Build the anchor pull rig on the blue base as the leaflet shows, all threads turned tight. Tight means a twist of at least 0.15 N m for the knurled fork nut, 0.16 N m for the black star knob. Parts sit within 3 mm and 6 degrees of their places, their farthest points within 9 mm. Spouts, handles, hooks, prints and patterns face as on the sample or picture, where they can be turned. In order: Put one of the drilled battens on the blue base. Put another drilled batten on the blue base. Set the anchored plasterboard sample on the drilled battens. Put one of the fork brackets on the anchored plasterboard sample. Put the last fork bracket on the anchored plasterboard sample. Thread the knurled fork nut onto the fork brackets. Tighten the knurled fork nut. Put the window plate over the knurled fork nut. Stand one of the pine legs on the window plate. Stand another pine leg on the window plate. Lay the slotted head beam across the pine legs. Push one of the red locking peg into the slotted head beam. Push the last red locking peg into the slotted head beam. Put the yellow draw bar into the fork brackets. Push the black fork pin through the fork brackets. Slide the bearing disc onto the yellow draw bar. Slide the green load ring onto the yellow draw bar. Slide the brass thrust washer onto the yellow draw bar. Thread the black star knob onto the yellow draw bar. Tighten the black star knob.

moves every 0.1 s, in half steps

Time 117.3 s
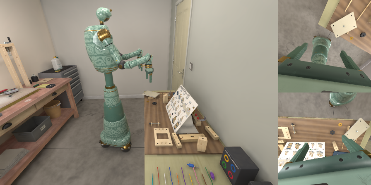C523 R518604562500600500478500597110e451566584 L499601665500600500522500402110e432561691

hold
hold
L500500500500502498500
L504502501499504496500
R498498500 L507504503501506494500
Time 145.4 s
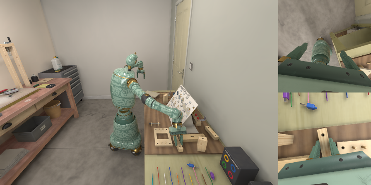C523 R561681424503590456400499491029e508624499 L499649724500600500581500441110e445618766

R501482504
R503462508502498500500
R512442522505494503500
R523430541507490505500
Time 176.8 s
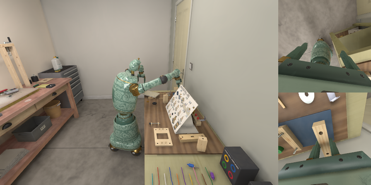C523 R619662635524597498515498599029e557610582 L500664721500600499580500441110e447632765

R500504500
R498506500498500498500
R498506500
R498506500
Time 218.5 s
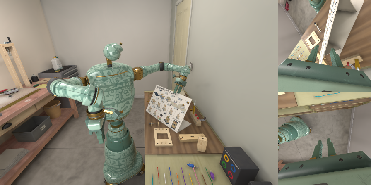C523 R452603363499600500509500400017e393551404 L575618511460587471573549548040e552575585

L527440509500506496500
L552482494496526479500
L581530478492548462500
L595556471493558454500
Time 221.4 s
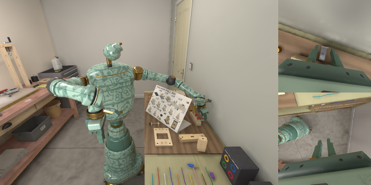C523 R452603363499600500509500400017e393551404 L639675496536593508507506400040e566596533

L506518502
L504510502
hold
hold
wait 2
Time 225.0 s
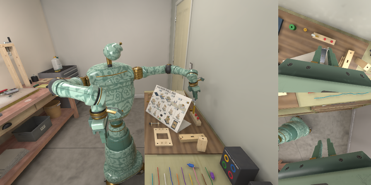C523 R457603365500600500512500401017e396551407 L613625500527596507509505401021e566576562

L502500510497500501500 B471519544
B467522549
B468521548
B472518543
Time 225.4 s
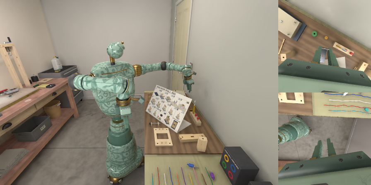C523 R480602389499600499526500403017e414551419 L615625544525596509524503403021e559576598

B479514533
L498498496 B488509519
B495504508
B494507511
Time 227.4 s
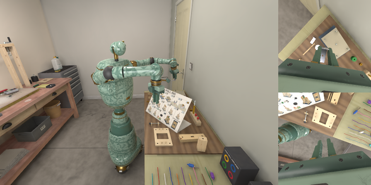C523 R522602443500600499554500416017e449551453 L604625632521596517551503414021e535576667

hold
hold
E494500
E474500
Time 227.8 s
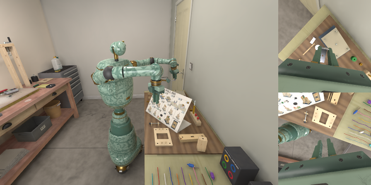C523 R522602443500600499554500416017e449551453 L604625632521596517551503414021e535576667

E442500
E410500
E387500
E381500
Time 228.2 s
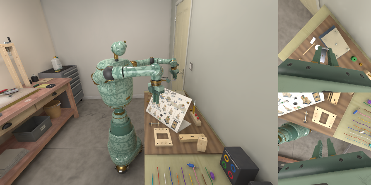C523 R522603443500600499554500416017e449551453 L604625632521596517551503414021e535576667

E392500
E419500
hold
hold
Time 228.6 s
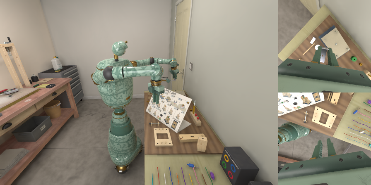C523 R522603443500600499554500416017e449551453 L604625632521596517551504414021e535576667

hold
hold
hold
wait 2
L509514491498510500500
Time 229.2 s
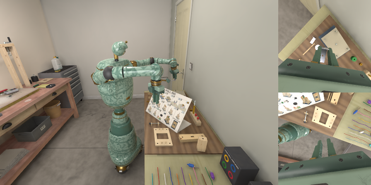C523 R522603443500600499554500416017e449551453 L604625632521596517551504414021e535576667

L520530482498522498500
L534550470497536496500
L545566459495548493500
L554578452495554489500
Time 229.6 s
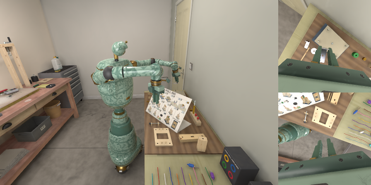C523 R522603443500600499554500416017e449551453 L611636625527596508528501404021e538579663

L557582449497558488500
L554578452500556486500
L545570459500548486500
L525556477499528490500
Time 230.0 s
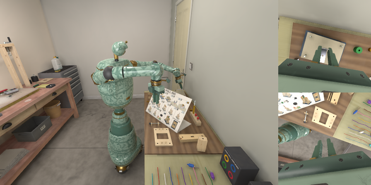C523 R522603443500600499554500416017e449551453 L623653615536593495487500401021e543585655

L509540493499510496500
L500520500
hold
hold
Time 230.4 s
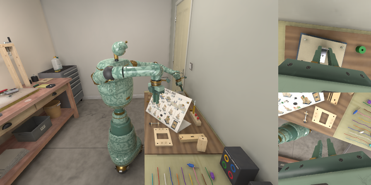C523 R522603443500600499554500416017e449551453 L624659614538592493483499401021e543588653

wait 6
L500500500
L500504500
L500508502
L498508502
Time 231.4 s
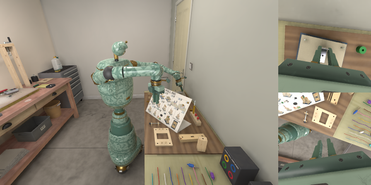C523 R522603443500600499554500416017e449551453 L624660614538592493483499401021e544588653

L498506500
L500506500
hold
hold
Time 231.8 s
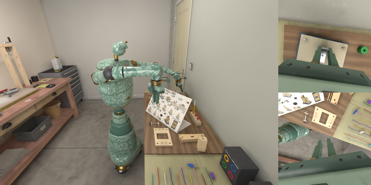C523 R522603443500600499554500416017e449551453 L624661614537592493483499401021e544589653

L498498500
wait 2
L500502500
L500506500
L500508500
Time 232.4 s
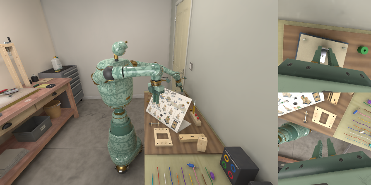C523 R522603443500600499554500416017e449551453 L624662614538592493483499401021e544589652

L500508500
L498506500
L498506500
hold
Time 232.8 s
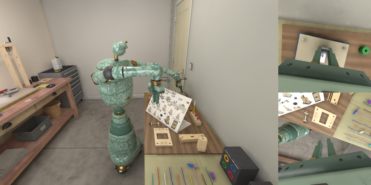C523 R522603443500600499554500416017e449551453 L624664614538592493483499401021e544590652

L500500502
hold
hold
L500500500500500500513
hold
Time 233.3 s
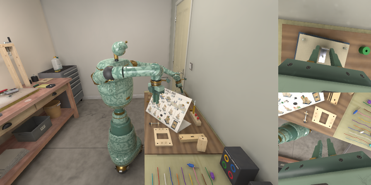C523 R522603443500600499554500416017e449551453 L624664614538592493483499401034e544590652

hold
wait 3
L498496500
L498478500
L498460504500498500500
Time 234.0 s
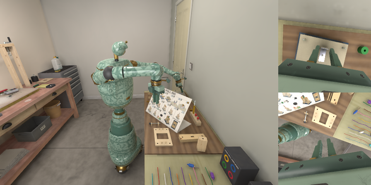C523 R522603443500600499554500416017e449551453 L624662614538592493483499401034e544589652

L490452513496484503500
L483456524489466509500
L471480543482442516500
L458506559477422521500
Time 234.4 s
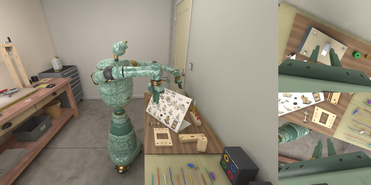C523 R522603443500600499554500416017e449551453 L619655621531595495518489402034e541586658

L453518567477412523500
L453518567479410524500
L454518565483408522500
L454520565487408521500
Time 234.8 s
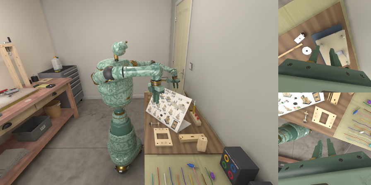C523 R522603443500600499554500416017e449551453 L609659636517598497578484440034e536585664

L453518567491408521500
L456518565493408521500
L459524557498416518500
L466532548500430514500
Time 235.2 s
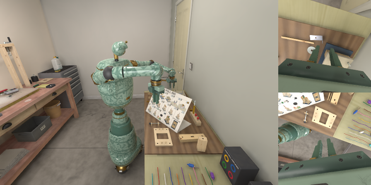C523 R522602443500600499554500416017e449551453 L600665650504600499600497502034e533584669

L480536528501460508500
L493536509
L498522500
L500506500
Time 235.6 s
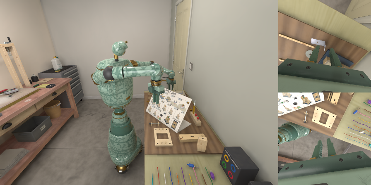C523 R522603443500600499554500416017e449551453 L598671652501600500599499513034e533587668

hold
hold
hold
L500508500500500500486
L500520500
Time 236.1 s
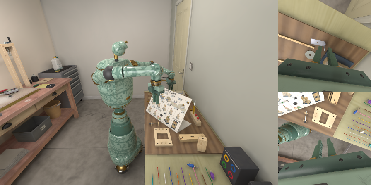C523 R522603443500600499554500416017e449551453 L599672652501600500599499513020e533587667

L500528500
L500528500
L500526500
L498524500
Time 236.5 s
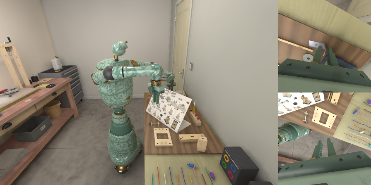C523 R522603443500600499554500416017e449551453 L599678652501600500599499513020e535590665

L500514500
hold
hold
hold
L498498502500500500480
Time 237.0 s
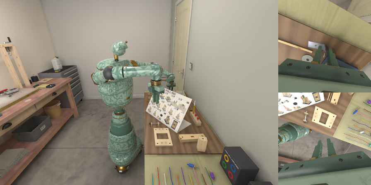C523 R522603443500600499554500416017e449551453 L599680652501600500599499513020e535591664

hold
hold
hold
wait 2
L500480500
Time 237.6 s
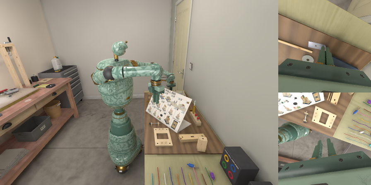C523 R522603443500600499554500416017e449551453 L599680652501600500599499513002e535591664

L500456498500496500500
L501432490500480500500
L504420480500458500500
L510434469500430500500
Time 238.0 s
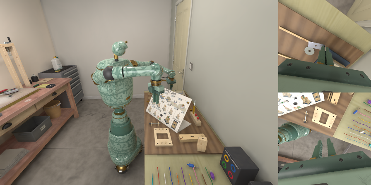C523 R521602443500600499554500416017e449551453 L599667650501600500596499529002e533586668

L513458459498406500500e509490491
L516472454498396500500e514494484
L514476453500394500500
L514478455500394500500
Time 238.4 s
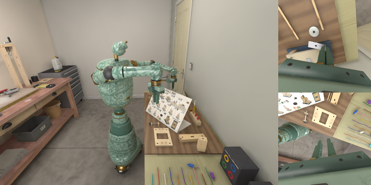C523 R522603443500600499554500416017e449551453 L602660641502600499558500582002e536584665

L514476455498394500500
L514476453498394500500
L514476453500394500500
L514476455500394502500
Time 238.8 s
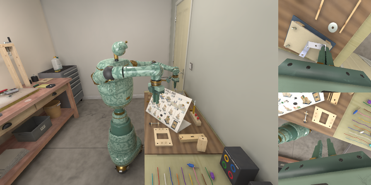C523 R522603443500600499554500416017e449551453 L605655631502600499480501598002e540585660

L514476455498394502500
L514478455498394500500
L514484455500398500500
L510514465500416500500
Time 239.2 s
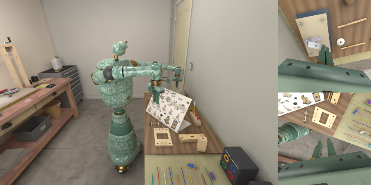C523 R522602443500600499554500416017e449551453 L609650620502600499411502545002e544587653

L507544475500438500500
L504552486498466500500
L500542496
L498524502
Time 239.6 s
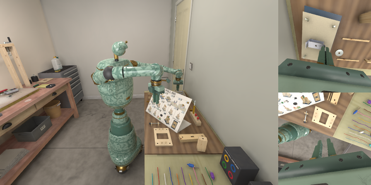C523 R522603443500600499554500416017e449551453 L610659616502600498401502517002e545592649

hold
hold
hold
hold
L500500500502500500500
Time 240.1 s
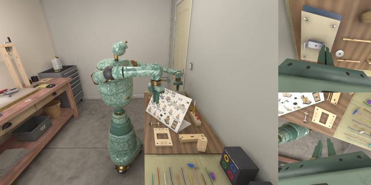C523 R522603443500600499554500416017e449551453 L610660617502600498402502517002e545592649

L500504502504500500500
L500506502504500500500
L498506500
L498508500
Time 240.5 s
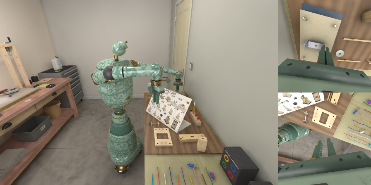C523 R522603443500600499554500416017e449551453 L610662617501600500402501517002e545593648

L498508502
hold
hold
hold
L500502500
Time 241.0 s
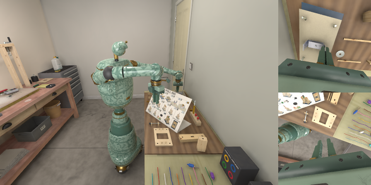C523 R522603443500600499554500416017e449551453 L610663617501600500402501517002e545593648

L500506500
L498508500
L498508500
L500508500
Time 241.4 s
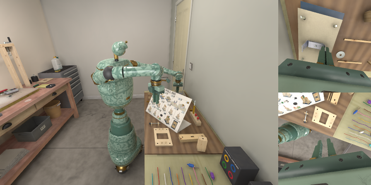C523 R522603443500600499554500416017e449551453 L610665617501600500401501517002e545594647

L500506500
hold
hold
L498500502500500500512
hold
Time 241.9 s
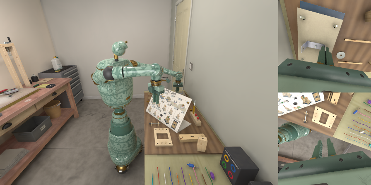C523 R522603443500600499554500416017e449551453 L610666617501600500402501517009e545594647

L500500500
hold
hold
hold
L498496500
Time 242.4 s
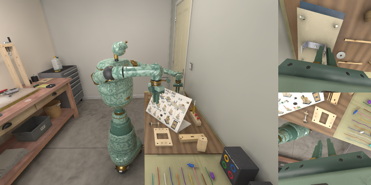C523 R522603443500600499554500416017e449551453 L610666617501600500402501517014e545595647

L498478500
L498458502
L494438499
L488422497
